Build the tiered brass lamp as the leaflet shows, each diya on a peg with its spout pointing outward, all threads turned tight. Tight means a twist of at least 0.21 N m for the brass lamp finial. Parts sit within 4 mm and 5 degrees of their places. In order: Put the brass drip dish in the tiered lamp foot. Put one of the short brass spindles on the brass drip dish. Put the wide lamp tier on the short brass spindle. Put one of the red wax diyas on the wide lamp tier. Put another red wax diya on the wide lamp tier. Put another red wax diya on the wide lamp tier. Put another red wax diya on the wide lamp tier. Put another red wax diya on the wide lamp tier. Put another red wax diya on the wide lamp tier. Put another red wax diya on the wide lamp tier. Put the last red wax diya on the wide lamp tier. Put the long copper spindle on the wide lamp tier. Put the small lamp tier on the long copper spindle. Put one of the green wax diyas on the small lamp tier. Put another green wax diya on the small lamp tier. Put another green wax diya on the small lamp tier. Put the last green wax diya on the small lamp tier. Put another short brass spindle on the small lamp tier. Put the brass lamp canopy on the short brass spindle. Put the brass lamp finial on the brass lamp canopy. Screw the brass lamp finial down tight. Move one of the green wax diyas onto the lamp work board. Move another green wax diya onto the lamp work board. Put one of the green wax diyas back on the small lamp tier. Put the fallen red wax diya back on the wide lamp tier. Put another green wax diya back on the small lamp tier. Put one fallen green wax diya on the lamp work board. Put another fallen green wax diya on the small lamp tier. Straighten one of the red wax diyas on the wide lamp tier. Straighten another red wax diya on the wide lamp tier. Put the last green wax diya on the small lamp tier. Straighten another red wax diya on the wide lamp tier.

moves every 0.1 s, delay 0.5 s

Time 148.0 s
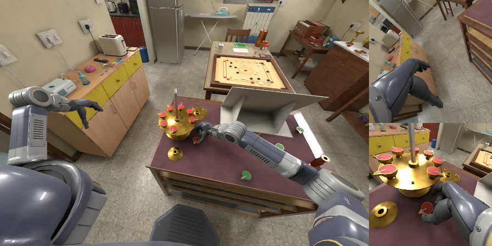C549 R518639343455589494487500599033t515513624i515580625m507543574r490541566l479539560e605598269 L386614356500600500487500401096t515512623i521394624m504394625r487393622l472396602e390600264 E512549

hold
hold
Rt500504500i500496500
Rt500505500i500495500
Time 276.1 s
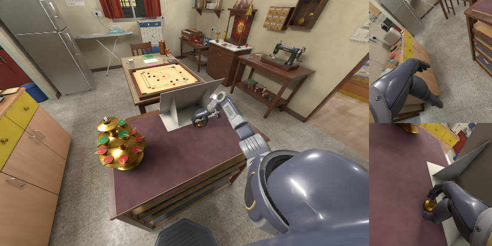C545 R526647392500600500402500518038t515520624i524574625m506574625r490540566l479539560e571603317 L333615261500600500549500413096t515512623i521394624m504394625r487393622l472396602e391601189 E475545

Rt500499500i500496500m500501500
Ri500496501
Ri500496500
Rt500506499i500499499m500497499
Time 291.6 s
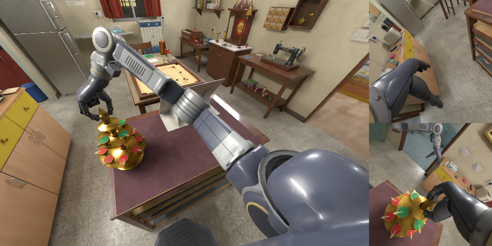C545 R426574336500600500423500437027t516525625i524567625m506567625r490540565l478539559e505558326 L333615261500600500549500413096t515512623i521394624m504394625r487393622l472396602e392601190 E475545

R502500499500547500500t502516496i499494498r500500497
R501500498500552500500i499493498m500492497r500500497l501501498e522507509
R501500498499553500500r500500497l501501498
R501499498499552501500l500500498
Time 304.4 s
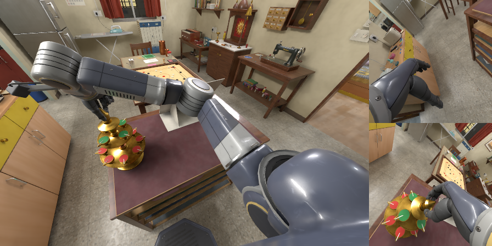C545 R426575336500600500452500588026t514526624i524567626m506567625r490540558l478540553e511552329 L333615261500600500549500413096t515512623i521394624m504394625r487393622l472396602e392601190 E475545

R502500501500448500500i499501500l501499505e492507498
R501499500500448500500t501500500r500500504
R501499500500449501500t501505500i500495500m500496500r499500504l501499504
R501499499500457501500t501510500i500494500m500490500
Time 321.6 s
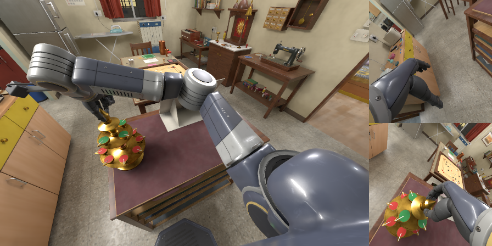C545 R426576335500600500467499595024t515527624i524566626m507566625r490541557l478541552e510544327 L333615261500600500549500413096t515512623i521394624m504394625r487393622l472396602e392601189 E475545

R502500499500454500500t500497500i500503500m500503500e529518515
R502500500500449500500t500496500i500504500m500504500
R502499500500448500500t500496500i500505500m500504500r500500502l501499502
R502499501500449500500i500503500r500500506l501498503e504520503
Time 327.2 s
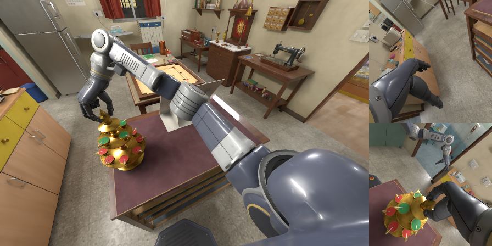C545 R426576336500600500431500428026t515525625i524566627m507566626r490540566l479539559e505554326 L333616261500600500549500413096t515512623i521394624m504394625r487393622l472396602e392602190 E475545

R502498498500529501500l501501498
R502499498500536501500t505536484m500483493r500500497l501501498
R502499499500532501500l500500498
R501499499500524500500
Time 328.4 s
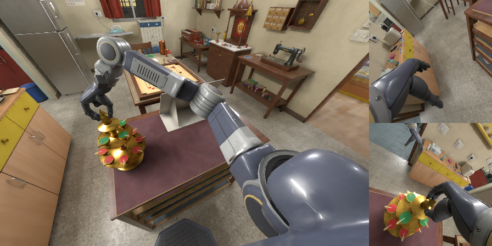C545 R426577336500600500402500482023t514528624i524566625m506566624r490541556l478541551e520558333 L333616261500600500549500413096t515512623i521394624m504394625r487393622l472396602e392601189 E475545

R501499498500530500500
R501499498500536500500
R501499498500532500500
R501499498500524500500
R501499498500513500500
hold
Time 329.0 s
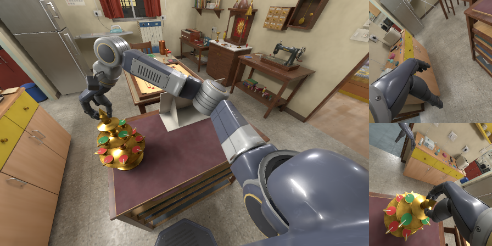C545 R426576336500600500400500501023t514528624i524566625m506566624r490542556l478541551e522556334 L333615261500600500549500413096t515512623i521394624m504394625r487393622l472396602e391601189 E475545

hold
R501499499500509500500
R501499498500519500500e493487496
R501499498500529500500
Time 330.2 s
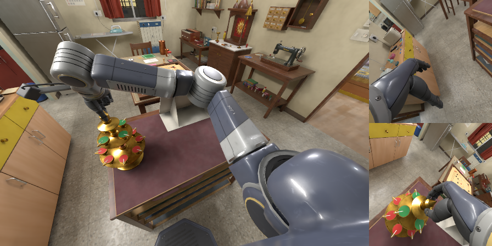C545 R426576335499600500449500586023t514528624i524566625m506566625r490543555l478542551e515544329 L333615261500600500549500413096t515512623i521394624m504394625r487393622l472396602e392601189 E475545

R501499499500519500500
R501499498500514500500
hold
R501499499500501500500
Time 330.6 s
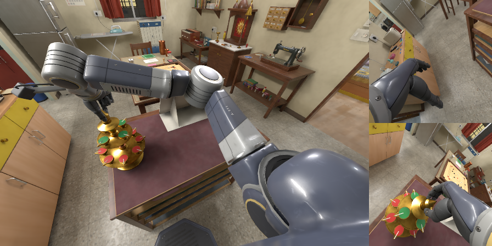C545 R426576335499600500452500588023t515528624i524566625m506566625r490543555l478542551e514544329 L333615261500600500549500413096t515512623i521394624m504394625r487393622l472396602e391601189 E475545

hold
Rt504528489i497484495m500487494
Rt501510498i499495499m500495499
Rt500499500i500501500m500501500
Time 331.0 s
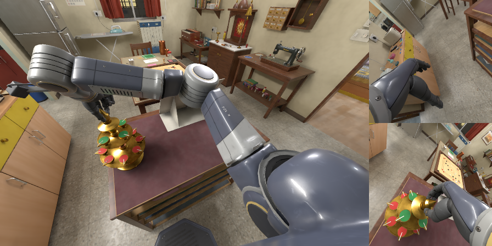C545 R426576335499600500469500595023t515528624i524566625m505566625r490543555l478542551e510542327 L333615261500600500549500413096t515512623i521394624m504394625r487393622l472396602e392601190 E475545

Rt500498500i500502500m500502500
Rt500497500i500503500m500503500
Rt500496500i500504500m500504500
Rt500495500i500504500m500505500r500498504l501498502
Ri500502500m501504500l500499503
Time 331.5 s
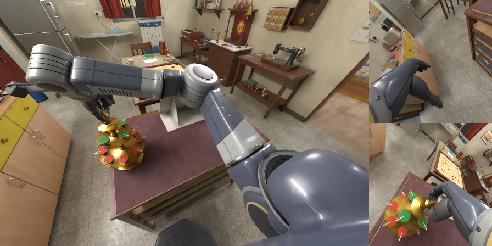C545 R426576335499600500469500595024t515527624i524567625m505566625r490543555l478542551e510542326 L333615261500600500549500413096t515512623i521394624m504394625r487393622l472396602e392601189 E475545

R502499500500499500500t500498500m501501500r500498507l501498506
R502499500500491500500r500500504l500500504
R502499500500480500500r500500503l500499502
R503499500500468500500r500500502l500500502
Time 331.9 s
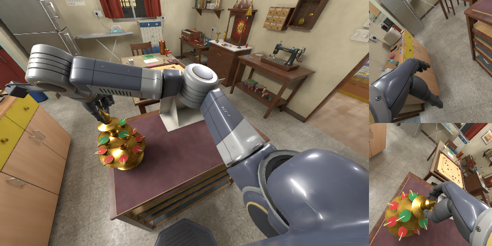C545 R426576335500600500469500595034t515523624i524572625m505571625r490543556l478542551e510542326 L333615261500600500549500413096t515512623i521394624m504394625r487393622l472396602e392601190 E475545

R503500500500459500500e528513514
R502500500500455500500r500500502
R502499500500454500500r500500502l500500501
R502499500500454501500
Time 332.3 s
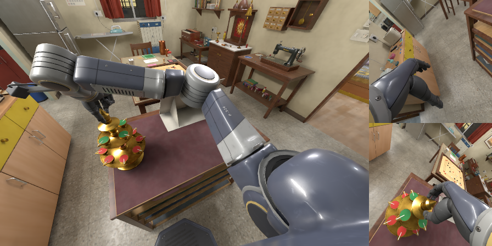C545 R426576335500600500460500592037t515521624i524573625m506573625r490541562l478540557e511542327 L333615261500600500549500413096t515512623i521394624m504394625r487393622l472396602e392601190 E475545

R501499500500454501500r500499501e500520502
R501500500501454500500r500499501l501500501
R502500500501454500500
R502500500500454500500e471499490
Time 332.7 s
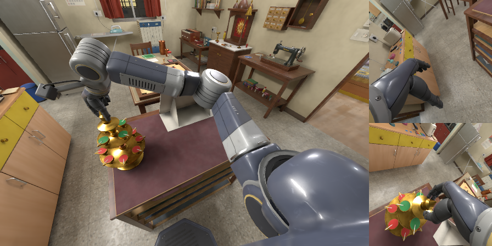C545 R426576335501600500415501552037t515521624i524573625m506572625r490541564l478540558e522547332 L333615261500600500549500413096t515512623i521394624m504394625r487393622l472396602e391601190 E475545

R501500500500456501500l500499500
R501499499501463501500
R502499499501473500500
R502498499501486500500
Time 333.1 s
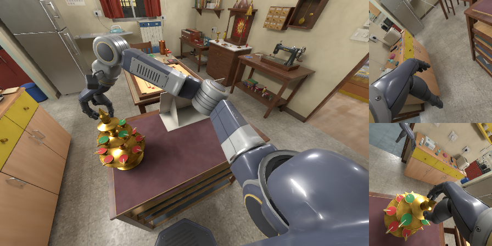C545 R426575336500600500401500486037t515521624i524573625m506572625r490540566l479540559e522556333 L333615261500600500549500413096t515512623i521394624m504394625r487393622l472396602e391601189 E475545

hold
hold
hold
R502500500
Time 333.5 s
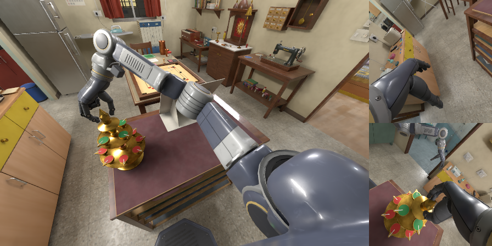C545 R426576335500600499428500430037t515521624i524572625m506572625r490540566l479539559e506553326 L333615261500600500549500413096t515512623i521394624m504394625r487393622l472396602e392601189 E475545

R502500500
R502500500
R502500500
hold
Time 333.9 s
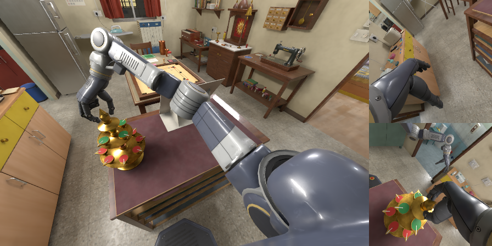C545 R426576336500600500431500428037t515521624i524572625m506572625r490540566l479539559e505552326 L333615261500600500549500413096t515512623i521394624m504394625r487393622l472396602e392601189 E475545

hold
R502499499
R502498499t500503500i500496500m500496500
Rt500511500i500488500m500489500
Ri500488500m500489500
Rt500510500i500498500m500493500
Rt502512496i498493497m500495497r500500499
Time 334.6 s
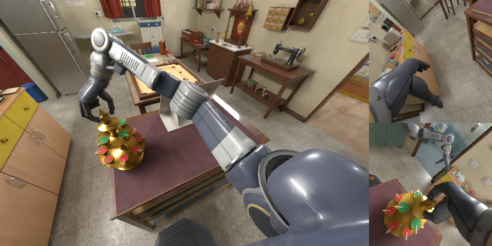C545 R426576336500600500431500428037t515521624i524572625m506572625r490540566l479539559e505552326 L333615261500600500549500413096t515512623i521394624m504394625r487393622l472396602e392601189 E475545

Rt503527490i497487495m499489494r500500497l501501498
R503500499500501500500t504532486i497482494m499485492
R503499499500508500500t503525491i498485496m499487495r500500497l501501497
R502499499500518500500i498485495r500500497
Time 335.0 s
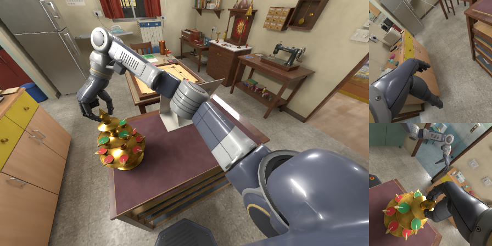C545 R426575336500600500431500428026t515526625i525567626m506566626r490540566l479539559e505552326 L333615261500600500549500413096t515512623i521394624m504394625r487393622l472396602e392601190 E475545

R503499499500529501500l500500498e531511516
R503499499500536501500t504527490i498484495m500487494r500500497l500500498
R503499499500533500500t505529489m500486494r500500497l500500498
R502499499500524500500t506532487i497482494m499484493l500501498
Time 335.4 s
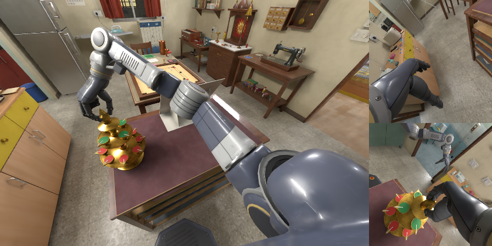C545 R426576336500600500430500428023t514528624i524567626m506566625r490540564l479539558e505552326 L333615261500600500549500413096t515512623i521394624m504394625r487393622l472396602e392601189 E475545

R502499499500513500500t507535484i497480493m499481491r500501497l500501498
Rt508535484l500501498
Rl500501498
Rr499501499
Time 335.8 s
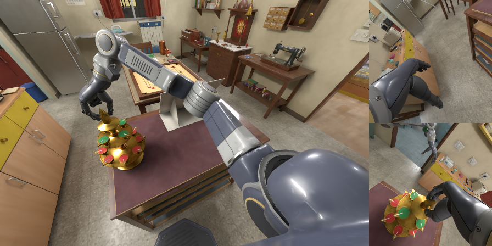C545 R426575336500600500408500460023t513528624i524567625m506566625r491540561l479540555e517556332 L333615261500600500549500413096t515512623i521394624m504394625r487393622l472396602e392601189 E475545

hold
hold
R502499499500509500500t509535484r500502499
R502499499500519500500e508495502
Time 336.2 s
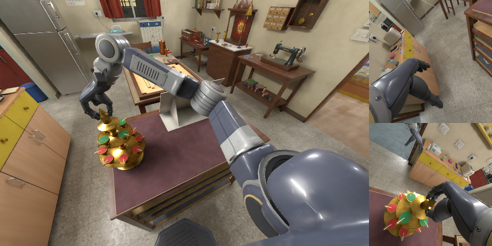C545 R426575336500600500402500482023t512529623i525566625m507567625r491541558l479541553e521556333 L333615261500600500549500413096t515512623i521394624m504394625r487393622l472396602e392601189 E475545

R502499498500530500500
R502499498500536500500
R502499498500533500500e503484499
R502499498500525500500t511535484
R501499498500513500500
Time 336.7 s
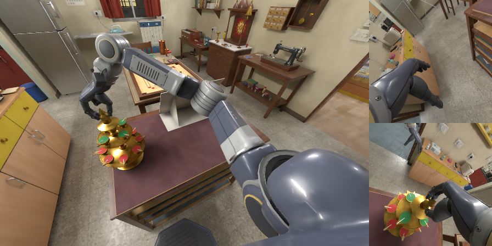C545 R426575336500600500401500487023t512529623i525566625m507567625r490542557l478542551e522556333 L333615261500600500549500413096t515512623i521394624m504394625r487393622l472396602e392601189 E475545

hold
R501499499500501500500t514535484i495480492
hold
hold
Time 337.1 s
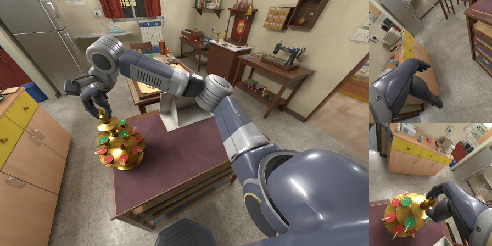C545 R426575336500600500405500532022t511529623i526566625m507567625r490543556l478542551e525551334 L333615261500600500549500413096t515512623i521394624m504394625r487393622l472396602e392601189 E475545

R502499498500508500500
R502499498500516500500t515535483
R501499498500525500500e489485494
R501499498500531500500
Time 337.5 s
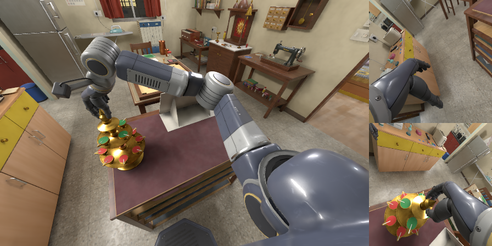C545 R426576336500600500410500543022t511529623i526565625m507566625r490543556l478542551e524550333 L333615261500600500549500413096t515512623i521394624m504394625r487393622l472396602e391601189 E475545

R501499498500528500500
R501499498500521500500t516535483
R501499498500512500500
hold
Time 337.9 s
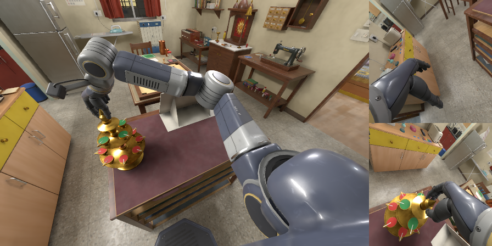C545 R426576335500600500415500553022t511529623i526565625m507566625r490543556l478542551e524548333 L333615261500600500549500413096t515512623i521394624m504394625r487393622l472396602e392601189 E475545

Rt517536483
hold
R501499499500502500500
R501499499500507500500t518536483i495479492m498481491
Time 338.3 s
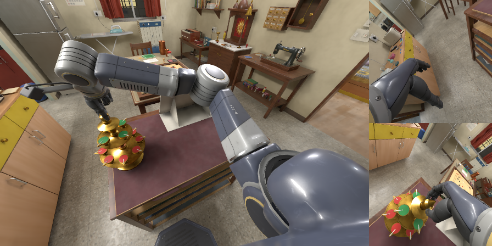C545 R426576335500600500440500580022t511529623i526565625m507566625r490543556l478542551e518543330 L333615261500600500549500413096t515512623i521394624m504394625r487393622l472396602e392601189 E475545

R501499499500511500500
R502499499500509500500
Rt504532485i496481493
Rt489520491i497483494m501481493
Rt489509497i498485495m501484494
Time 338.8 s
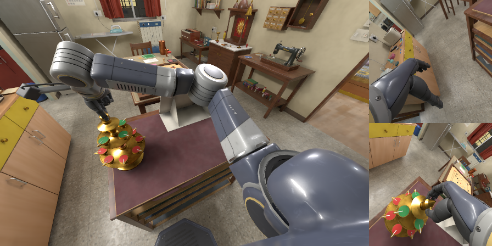C545 R426576335499600500443500582022t513529623i526565625m507567625r490543556l478542551e517543330 L333615261500600500549500413096t515512623i521394624m504394625r487393622l472396602e392601189 E475545

hold
Rt490508497i498484494
R504499497500497499500t489505499i498487495m499486494
R503500497500493499500t488500502i498490497m499490496
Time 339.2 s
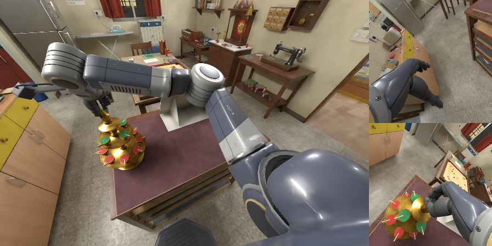C545 R426576336499600500453500588000t531554613i523558623m504560622r490543556l478542551e516542328 L333616261500600500549500413096t515512623i521394624m504394625r487393622l472396602e393601189 E475545

R504500497500491500500t487495504i499493498m499493498e506501503
R504500496499490500500t486491505i499495499m499495498e508500503
R504500496499490500500t486487506i500496499m500496499e505504503
R504500497500490500500t486485506i500497499m500498499e506506504
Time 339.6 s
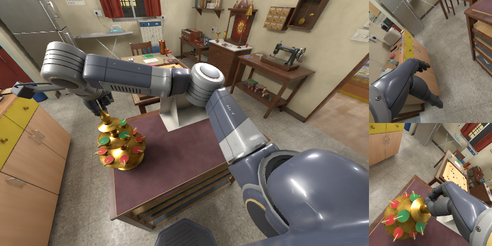C545 R426575336499600501453499588000t531554615i523557624m507558624r490543556l478542551e515542328 L333615261500600500549500413096t515512623i521394624m504394625r487393622l472396602e392601189 E475545

R505501498500492500500t486484506i500498499m500499499r500500501
Rt487484506i500499499m500499499r500499502l500499502
Rt487485506i500498500m500498500r500499503l501499503
Rt487484506r500499504l501499503
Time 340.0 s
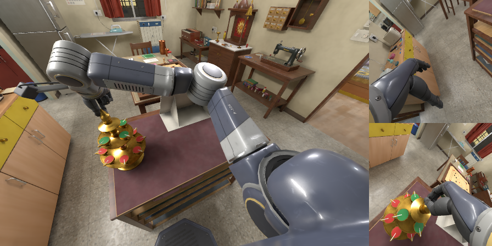C545 R425575336500600500444499583000t530553617i523557625m506558625r490543556l478542551e517542329 L333615261500600500549500413096t515512623i521394624m504394625r487393622l472396602e393601189 E475545

Rt491484507r500500502
Rt491482507i500499500m500500499r500500502l500500502
Rt490476507i501507500m500508500r500498503
Rt489469507i501513500m500515500r500499504
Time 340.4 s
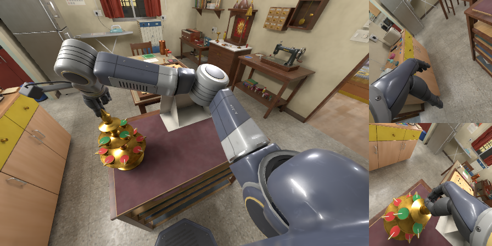C545 R425575336499600500436499577000t528552617i523558625m506559625r490542557l478541552e519543330 L333616261500600500549500413096t515512623i521394624m504394625r487393622l472396602e393601189 E475545

Rt489467506i500513499m500515500r500499504l500500502
Rt486464505i500511499m500510500
Rt485463504r500500502
Rt484461503l500500502
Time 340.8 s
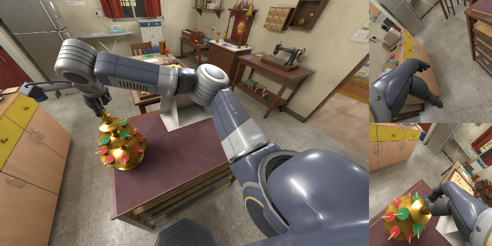C545 R425575336499600500436499577000t528551618i523558626m506559625r490542560l479540555e519543330 L334616261500600500549500413096t515512623i521394624m504394625r487393622l472396602e393601189 E475545

Rt484462501
Rt485463500
Rt488477497l500499501
Rt504509501l501499501
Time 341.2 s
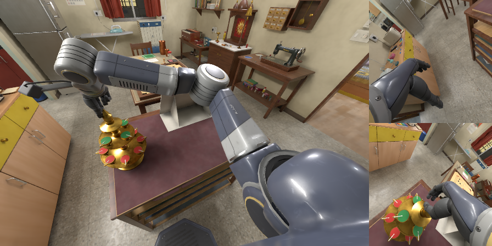C545 R425575336499600500436499577018t524540620i524572625m506574625r490540565l478540557e519543330 L334616261500600500549500413096t515512623i521394624m504394625r487393622l472396602e393601189 E475545

Rt509519503
Rt509521502
Rt505512501
hold
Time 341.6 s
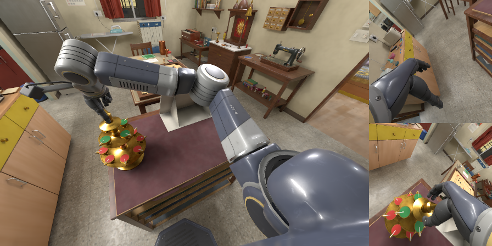C545 R426576336500600500436500577057t508502623i524575625m506575625r490541566l478540559e519543331 L333615261500600500549500413096t515512623i521394624m504394625r487393622l472396602e392601190 E475545

hold
hold
hold
R501492499
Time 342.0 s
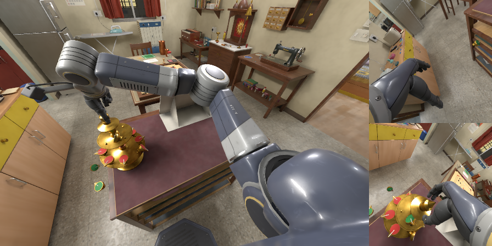C545 R425576336500600500436500576047t513513624i524575625m506575625r490540566l479539560e519544331 L333615261500600500549500413096t515512623i521394624m504394625r487393622l472396602e392601190 E475545

R501480499
R505468497500499500500
R512460493500498500500
R524467486500497500500e515483499
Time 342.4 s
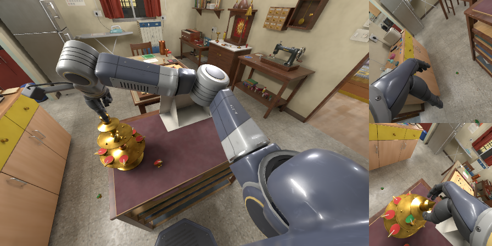C545 R425576336500600500435500576042t515518625i524575625m506575625r490541566l479539560e518544331 L333615261500600500549500413096t515512623i521394624m504394625r487393622l472396602e392601190 E475545

R536482478500496500500e528490505
R544493474500494500500e533497508
R546497473500494500500e534501508
R545499473500494500500e533502506
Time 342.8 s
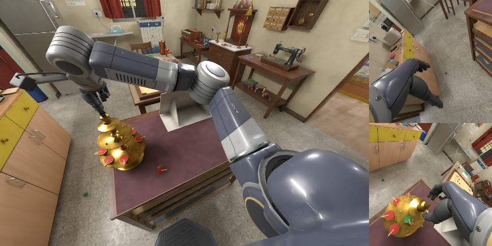C545 R426568336500600500435500576042t515518625i524575625m506575625r490541566l479539560e518540329 L333615261500600500549500413096t515512623i521394624m504394625r487393622l472396602e392601189 E475545

R544500472499494500500
R538500475499495499500
R530500481499496499500
R519500489
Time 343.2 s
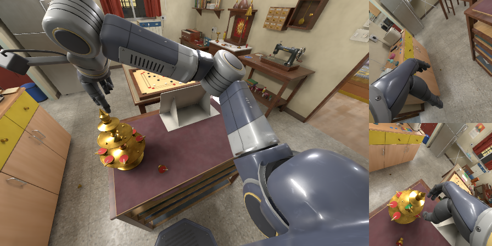C545 R439558327500600500430499572042t515518625i524575625m506575625r490541566l479539560e529535331 L333615261500600500549500413096t515512623i521394624m504394625r487393622l472396602e392601190 E475545

R508500496
hold
hold
hold
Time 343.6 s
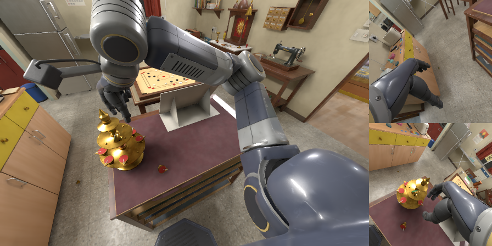C545 R457558316499600501425499566042t515518625i524575625m506575625r490541566l479539560e542537333 L333615261500600500549500413096t515512623i521394624m504394625r487393622l472396602e391601190 E475545

R502499499
hold
R502498498
hold
